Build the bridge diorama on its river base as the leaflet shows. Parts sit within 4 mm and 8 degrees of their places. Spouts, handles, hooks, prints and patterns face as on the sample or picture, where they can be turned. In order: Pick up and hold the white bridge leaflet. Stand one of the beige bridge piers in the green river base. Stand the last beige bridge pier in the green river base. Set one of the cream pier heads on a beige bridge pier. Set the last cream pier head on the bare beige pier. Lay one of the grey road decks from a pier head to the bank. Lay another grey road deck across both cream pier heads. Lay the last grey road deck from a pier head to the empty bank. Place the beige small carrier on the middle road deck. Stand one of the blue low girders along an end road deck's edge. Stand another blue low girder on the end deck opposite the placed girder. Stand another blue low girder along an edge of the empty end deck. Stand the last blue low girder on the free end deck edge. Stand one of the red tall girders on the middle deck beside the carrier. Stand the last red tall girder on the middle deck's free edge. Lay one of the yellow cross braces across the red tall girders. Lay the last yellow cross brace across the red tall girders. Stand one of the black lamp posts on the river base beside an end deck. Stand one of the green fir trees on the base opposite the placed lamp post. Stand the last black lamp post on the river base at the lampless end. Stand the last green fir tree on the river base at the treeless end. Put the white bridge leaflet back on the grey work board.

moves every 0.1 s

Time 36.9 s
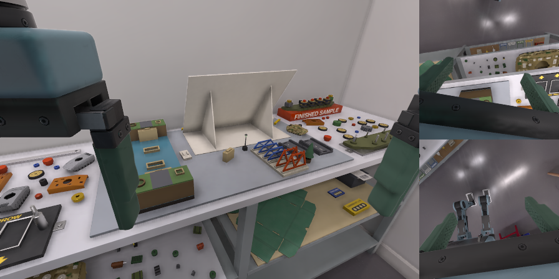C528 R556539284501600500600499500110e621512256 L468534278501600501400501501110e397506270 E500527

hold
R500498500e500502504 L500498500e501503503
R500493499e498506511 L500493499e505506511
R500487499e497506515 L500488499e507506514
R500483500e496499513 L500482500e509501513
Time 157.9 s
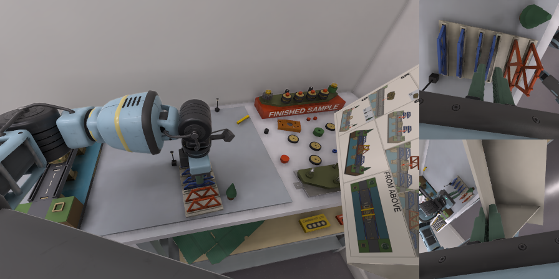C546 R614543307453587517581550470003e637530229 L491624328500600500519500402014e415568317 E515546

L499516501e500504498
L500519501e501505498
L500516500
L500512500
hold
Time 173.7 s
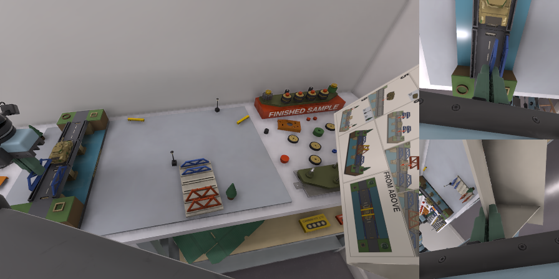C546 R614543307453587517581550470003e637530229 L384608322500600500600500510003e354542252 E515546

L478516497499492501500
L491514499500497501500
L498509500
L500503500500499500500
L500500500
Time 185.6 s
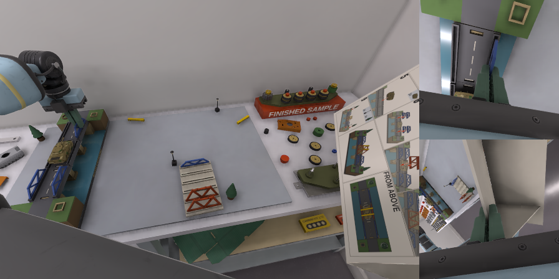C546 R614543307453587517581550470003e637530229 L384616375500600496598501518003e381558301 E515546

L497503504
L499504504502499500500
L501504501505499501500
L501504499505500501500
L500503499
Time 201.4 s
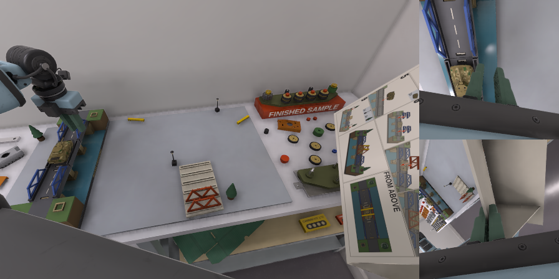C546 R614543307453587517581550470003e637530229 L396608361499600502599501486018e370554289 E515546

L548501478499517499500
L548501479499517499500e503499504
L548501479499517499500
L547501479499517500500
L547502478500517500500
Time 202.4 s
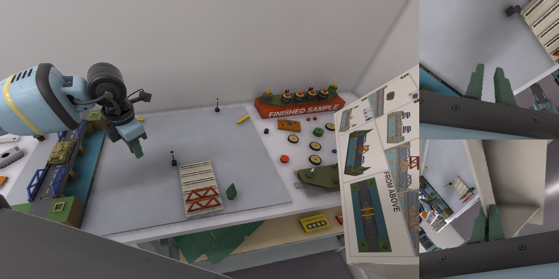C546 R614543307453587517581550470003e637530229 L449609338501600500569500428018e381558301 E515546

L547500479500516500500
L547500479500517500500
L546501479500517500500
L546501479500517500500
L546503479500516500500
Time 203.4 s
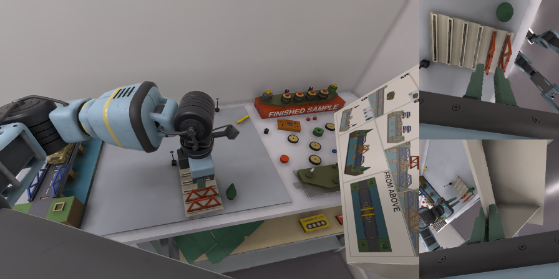C546 R614543307453587517581550470003e637530229 L493614319501600500522500403018e416565318 E515546

hold
L500500500500500500500
hold
L499501500
L499505500
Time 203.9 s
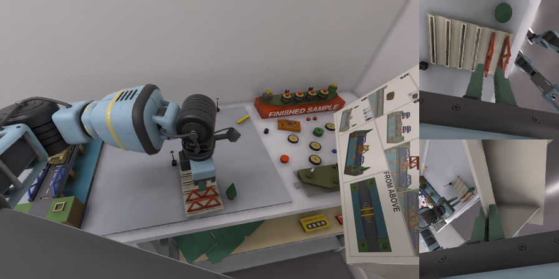C546 R614543307453587517581550470003e637530229 L493615319500600500522500402018e417565318 E515546

L499511500
L500517500
L500519501
L500516501
L500511500
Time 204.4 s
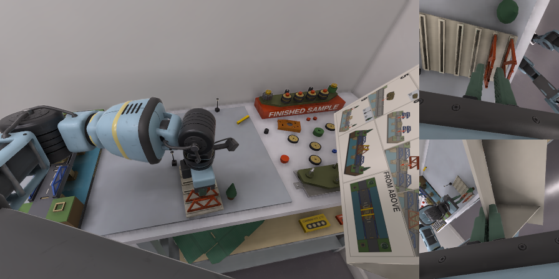C546 R614543307453587517581550470003e637530229 L493623319500600499522499402018e416569317 E515546

L500505499
hold
L500500500
L500500500501500500494
hold
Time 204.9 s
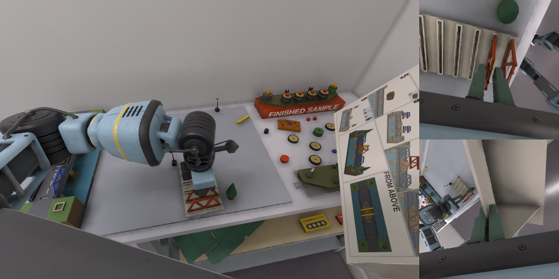C546 R614543307453587517581550470003e637530229 L493624319500600500522500402012e416570317 E515546

L500500500500500500495
hold
L500500500500500500497
hold
hold
hold
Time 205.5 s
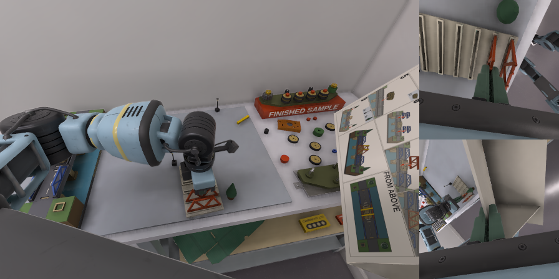C546 R614543307453587517581550470003e637530229 L493624319500600500522500402003e416570317 E515546

L500493500500500500497
L498486501500499500500
L493483502500497500500
L485484504500494501504
L473487508499489501500
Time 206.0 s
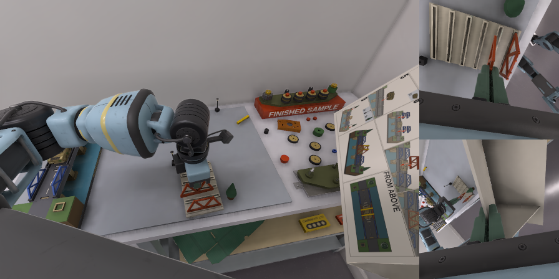C546 R614543307453587517581550470003e637530229 L488617320500600500529501404003e413567317 E515546

L462489512499484500500
L457491513500482500500
L456492513500481500500
L456494513500481500500
L456494514500481500500
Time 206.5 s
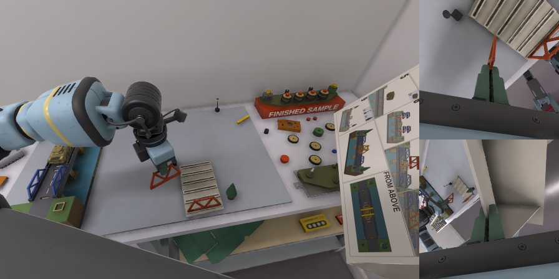C546 R614543307453587517581550470003e637530229 L464612327500600500560500420003e392563308 E515546

L455494514500482500500
L455494514500482500500e469487477
L455494514500481501500
L456493514500481501500
L456493514500481500500
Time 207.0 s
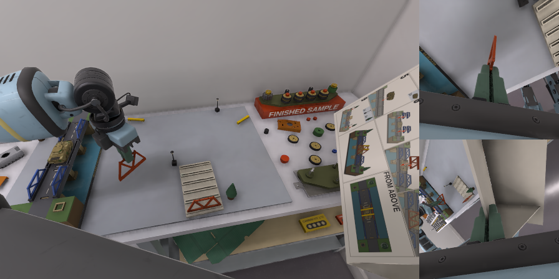C546 R614543307453587517581550470003e637530229 L439608335500600500585500447003e376557295 E515546

L456494514500481500500
L456494513500482500500
L455494514500482500500
L455494514500481500500
L456494514500481501500
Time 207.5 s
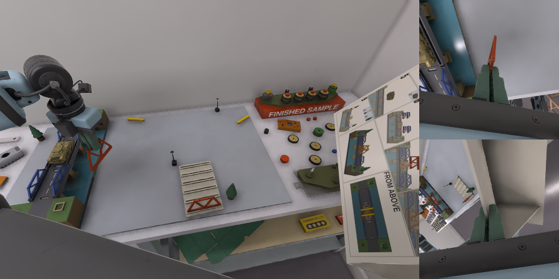C546 R614543307453587517581550470003e637530229 L414605342500600500598500480003e366553284 E515546

L455493514500481501500
L455494514500482500500
L457497514500483500500
L461500512500484501500
L472505509500488501500
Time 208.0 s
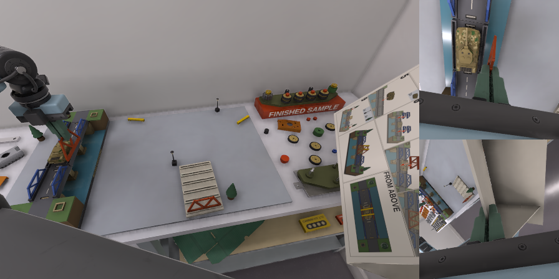C546 R614543307453587517581550470003e637530229 L391603349500600500599500513003e363551278 E515546

L484507505500493500500
L493505502500497500500
hold
hold
hold
L501502499498499500500
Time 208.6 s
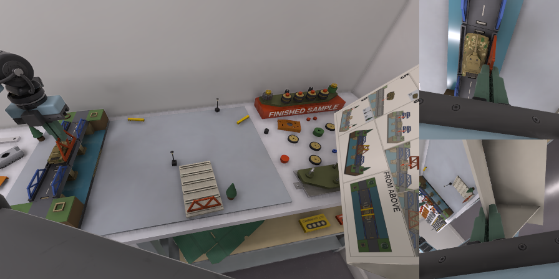C546 R614543307453587517581550470003e637530229 L388605350500600500599500517003e363551278 E515546

L502504499496498501500
L501505499497499501500
L500504500
L499503502
L498502504
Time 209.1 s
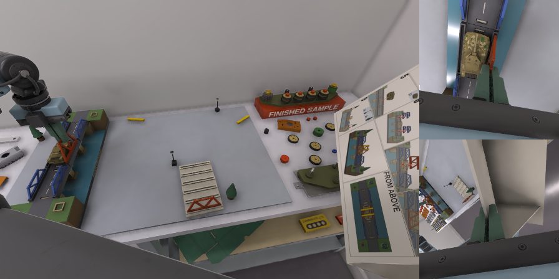C546 R614543307453587517581550470003e637530229 L388607350499600496598502519003e364552280 E515546

L499503503503500500500
L501505500505500501500
L501505498504500501500
hold
L500502499
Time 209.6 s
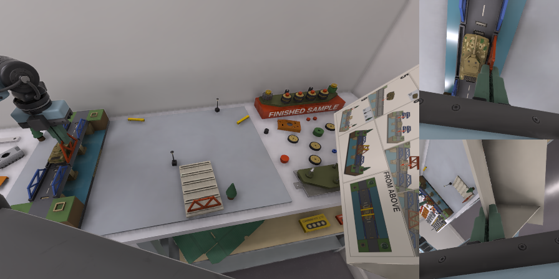C546 R614543307453587517581550470003e637530229 L388609350498600501598502519003e363552278 E515546

hold
hold
hold
L500505499
L500509499
hold
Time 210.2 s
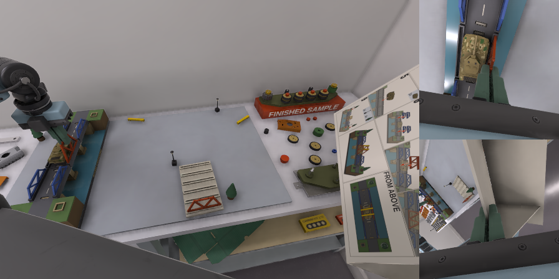C546 R614543307453587517581550470003e637530229 L388609350498600501598502519003e363552278 E515546

hold
L500507499500500500500
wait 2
L500504500
L500501500500500500511
hold
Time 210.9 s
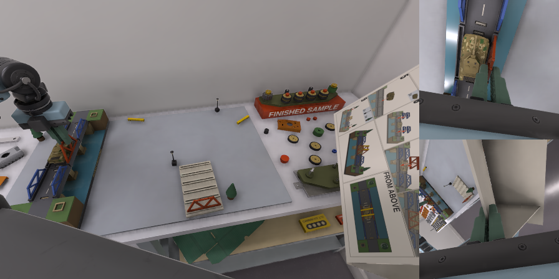C546 R614543307453587517581550470003e637530229 L388609350498600501598502519013e363552278 E515546

hold
hold
L500498499
L500492500
L500486500
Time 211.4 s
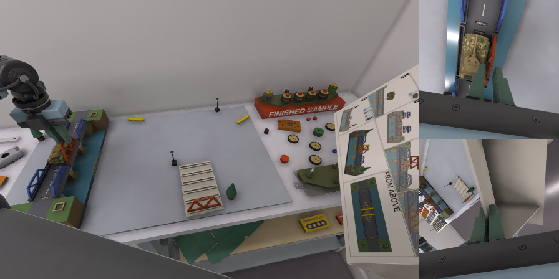C546 R614543307453587517581550470003e637530229 L388607350498600501598502519014e363552278 E515546

L501482499500501500500
L505481498500502500500
L516487494500506500500
L527494490500511500504
L536499487500515500500
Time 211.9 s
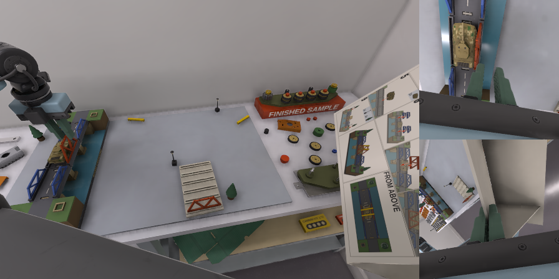C546 R614543307453587517581550470003e637530229 L397600347498600502600502506018e363551278 E515546

L542501484499517500500e504498508
L544503483499518500500e504499508
L544504484500518499500
L543506483500518499500
L543505483500519500500
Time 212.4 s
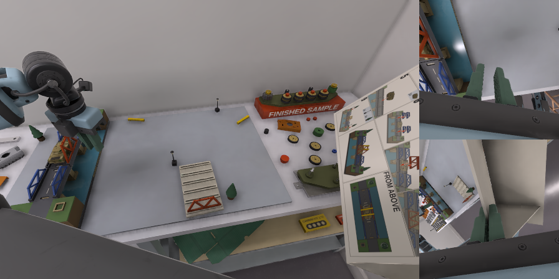C546 R614543307453587517581550470003e637530229 L421603338499600502596502472018e366552284 E515546

L543504484499519500500
L544505484499518499500
L544505483500517499500
L543504483500518500500
L543504484500518500500
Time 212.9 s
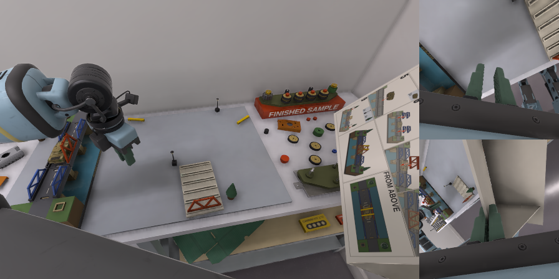C546 R614543307453587517581550470003e637530229 L446605329499600502580501441018e376556296 E515546

L543505484499518500500e528506526
L543505483499518500500e530505526
L543504484500518500500e532507524
L543504484500518500500e535508523
L544504484500518499500e538507522
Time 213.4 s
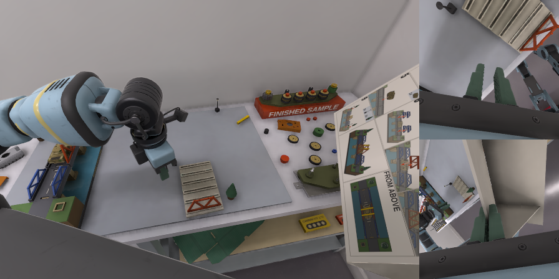C546 R614543307453587517581550470003e637530229 L470608320500600501555501417018e393560309 E515546

L543506483500518499500
L543506484500518500500
L541508485500517500500
L537511486500515500500
L526513490499511500500
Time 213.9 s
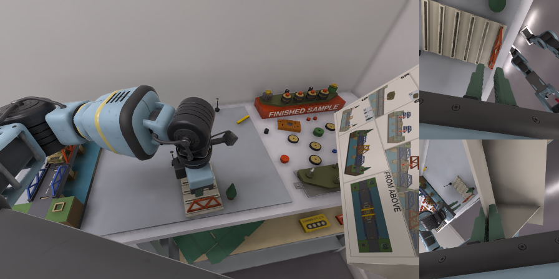C546 R614543307453587517581550470003e637530229 L493612312500600501526501404018e415565318 E515546

L514512495500506499500
L504508498500502499500
hold
hold
L501500500
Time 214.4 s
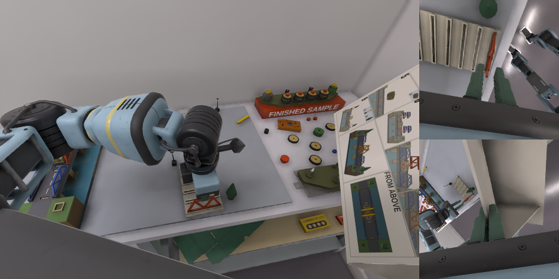C546 R614543307453587517581550470003e637530229 L495615311500600500523500403018e419567318 E515546

L501501500
L500505500
L499509500500501500500
L500514500
L500517500
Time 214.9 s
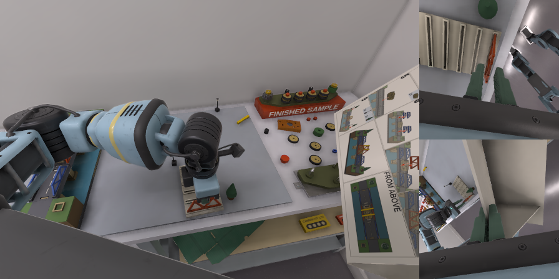C546 R614543307453587517581550470003e637530229 L495620311500600500522500403018e419569318 E515546

L500515499
L500510500
L500505500
hold
hold
L500500500500500500494
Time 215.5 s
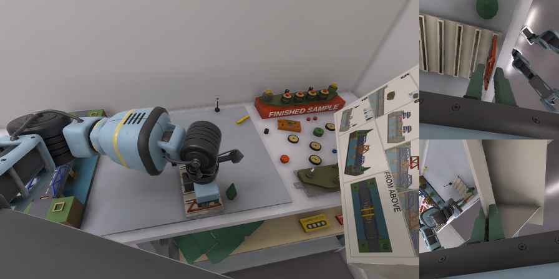C546 R614543307453587517581550470003e637530229 L495624311500600500522500403018e419571317 E515546

hold
L500500500500500500496
hold
L500500500500500500497
hold
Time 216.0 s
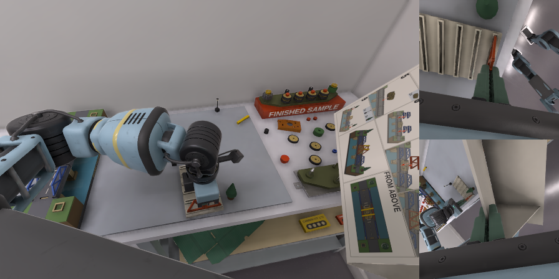C546 R614543307453587517581550470003e637530229 L495624311500600500522500403003e419571317 E515546

hold
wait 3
L500493500
L499487500
L494484501500498500500
L487483504500495500500
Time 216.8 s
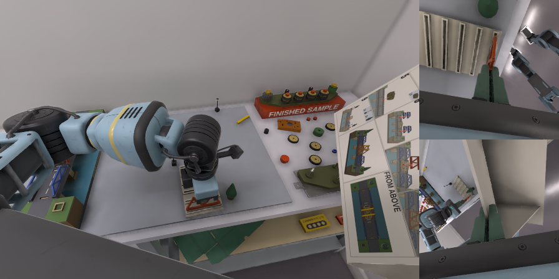C546 R614543307453587517581550470003e637530229 L494619311500600500524500403003e418569318 E515546

L474483508499491500500
L462483511499486500500e462485491
L455484513500484500500
L453485514500483501500
L452487514499482501500
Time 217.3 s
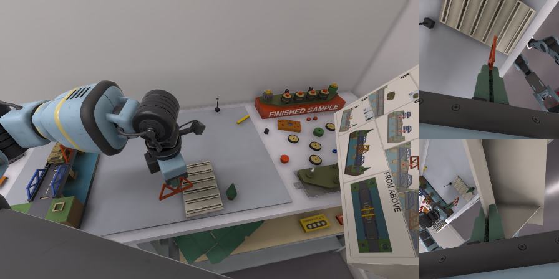C546 R614543307453587517581550470003e637530229 L473610317500600500548500412003e397562311 E515546

L453487515500483500500
L453487515500483500500
L452487515500483501500
L452486515500482501500
L452486514500482500500
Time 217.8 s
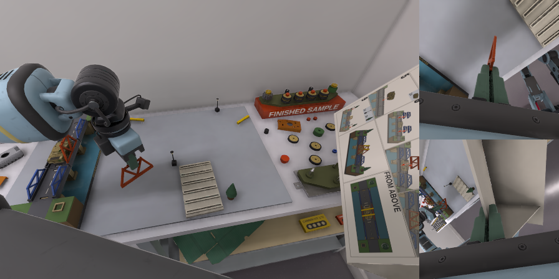C546 R614543307453587517581550470003e637530229 L446602325500600500574500433003e376556296 E515546

L453487515500483500500
L453487515500483500500
L452487515500483500500
L452487515500483500500
L452487515500482501500
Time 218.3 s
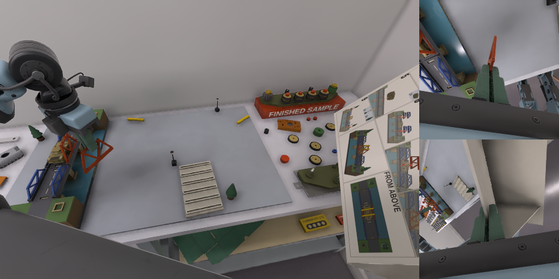C546 R614543307453587517581550470003e637530229 L420595333501600500592499461003e364550281 E515546

L452487515500482501500
L452486515500483500500
L452487515500483500500
L452489515500483501500
L453494515500483501500
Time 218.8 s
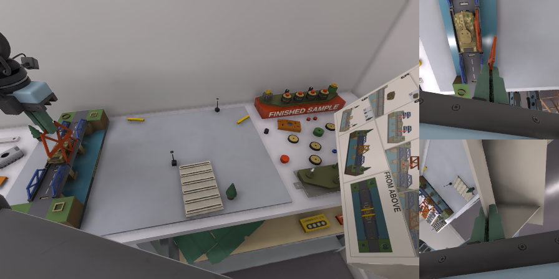C546 R614543307453587517581550470003e637530229 L393588341500600499600499494003e361547274 E515546

L456505514501484501500
L461518512501486501500
L472531509500490500500
L484538506500494500500
L493532503500497500500
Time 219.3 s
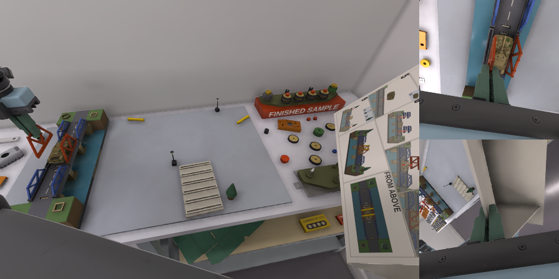C546 R614543307453587517581550470003e637530229 L375599347500600500599500516003e360548272 E515546

L498520500
L500509499
L500503499
hold
hold
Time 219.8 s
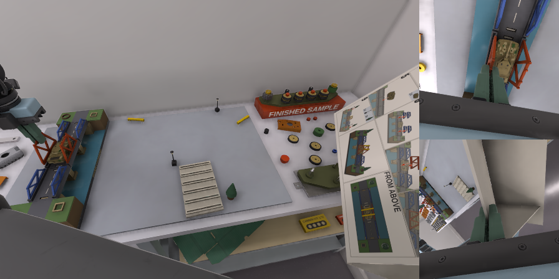C546 R614543307453587517581550470003e637530229 L374605347500600500598500517003e360549272 E515546

L500501501498499501500
L500503501495498502500
L501504501
L500504501
L500503502
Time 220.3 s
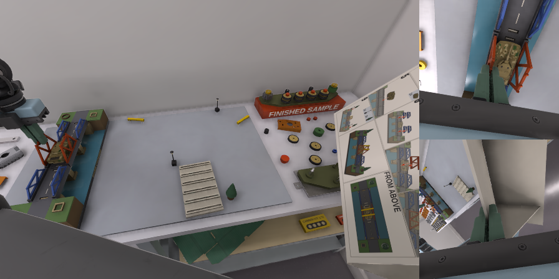C546 R614543307453587517581550470003e637530229 L374606347499600495598502519003e361550274 E515546

L500502504e502498505
L500503503503500501500
L500504500506500501500
L499505498
hold
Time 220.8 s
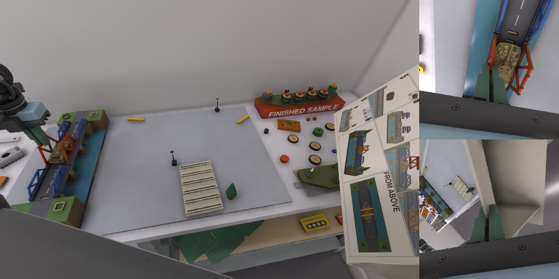C546 R614543307453587517581550470003e637530229 L374608348498600500598502519003e360549273 E515546

L500502499
hold
hold
hold
L500505500
L499509500
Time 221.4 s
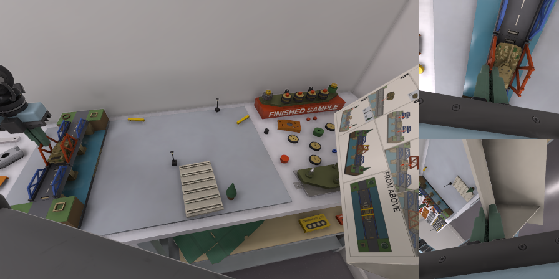C546 R614543307453587517581550470003e637530229 L374609348498600500598502519003e360549273 E515546

L499508500
hold
hold
hold
L500504500
L500501500500500500511
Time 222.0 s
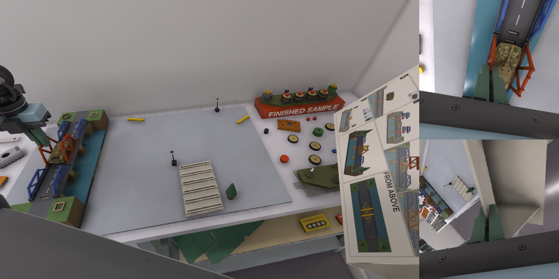C546 R614543307453587517581550470003e637530229 L374609348498600500598502519003e360549273 E515546

hold
hold
hold
L500498500
L500492500
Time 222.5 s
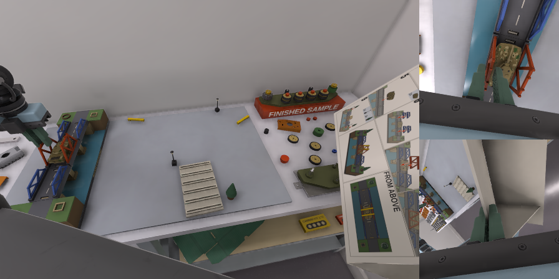C546 R614543307453587517581550470003e637530229 L374609347498600500598502519014e360549273 E515546

L500485500
L501482501
L503483504501500500500
L510491515503502501500
L518500526505503501540
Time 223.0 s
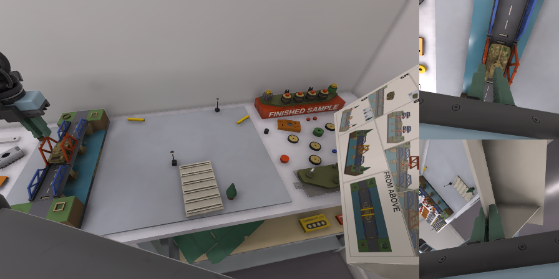C546 R614543307453587517581550470003e637530229 L377602352497600503598502517014e361549275 E515546

L525507536507504501540
L529511541508505501540
L530514543508506501540
L530515543509506500536e521508529
L531515543509505500500
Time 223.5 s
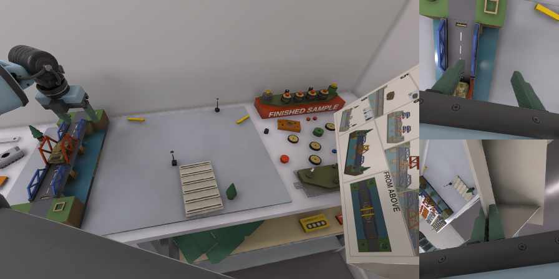C546 R614543307453587517581550470003e637530229 L393609375498598518600501508082e371554290 E515546

L531514543509505500500
L531515543509506500500
L530514543509506500500
L530516542509505500500
L529520541509505500500
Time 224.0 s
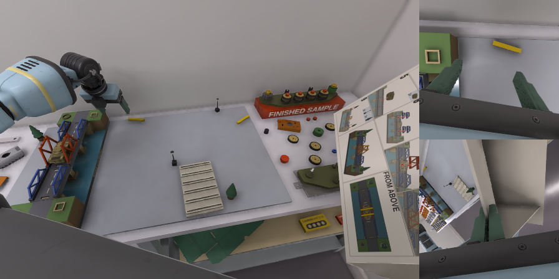C546 R614543307453587517581550470003e637530229 L410617399500594534600501497083e387561305 E515546

L526525536508505499500
L520528529507504499500
L512525518
L504519508
L500510503501500500500
